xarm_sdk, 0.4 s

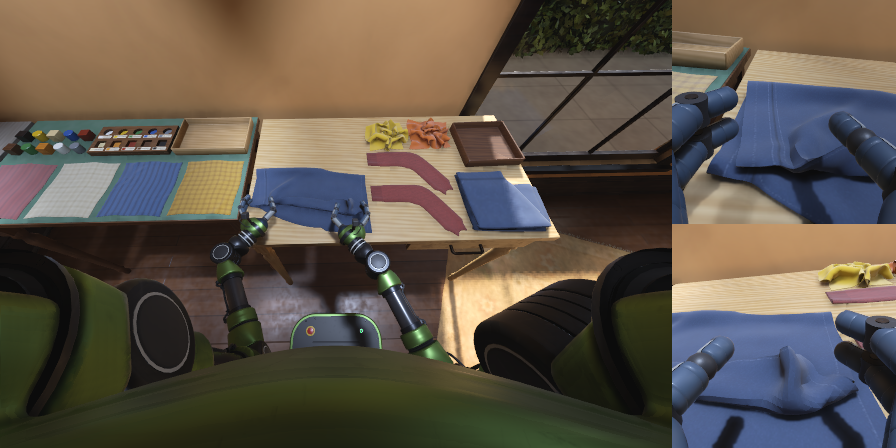R 525 -51 890, 100 2 -7, 2 -100 0, 69, tips 0 -44 146, 12 42 146, -12 42 147. L 563 282 873, 100 1 -4, 1 -100 0, 62, tips 0 40 146, 12 -39 147, -12 -39 147. Base. Head 0 62. Camera 95 0 1565, 47 0 -88, 0 -100 0
right.set_servo_cartesian([524.5, -50.6, 890.3, 179.2, -86.2, 1.7])
right.set_gripper_position(463)
right.move_thumb(0.0, -43.5, 145.6)
right.move_index(11.5, 42.3, 146.4)
right.move_middle(-11.5, 42.4, 146.7)
left.set_servo_cartesian([563.4, 282.3, 872.9, 179.9, -87.7, 0.6])
left.set_gripper_position(415)
left.move_thumb(0.0, 39.9, 145.7)
left.move_index(11.5, -38.8, 146.6)
left.move_middle(-11.5, -38.8, 146.6)
base.move(0.0, 0.0, 0.0)
head.move(-0.1, 62.0)

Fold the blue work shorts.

right.set_servo_cartesian([533.7, -49.5, 907.3, 180.7, -71.6, 0.0])
right.set_gripper_position(522)
right.move_thumb(0.0, -48.7, 145.6)
right.move_index(11.5, 46.3, 146.4)
right.move_middle(-11.5, 46.4, 146.7)
left.set_servo_cartesian([554.7, 270.5, 893.2, 180.6, -73.2, -0.1])
left.set_gripper_position(469)
left.move_thumb(0.0, 44.8, 145.7)
left.move_index(11.5, -43.6, 146.6)
left.move_middle(-11.5, -43.7, 146.6)
base.move(0.0, 0.1, 0.0)
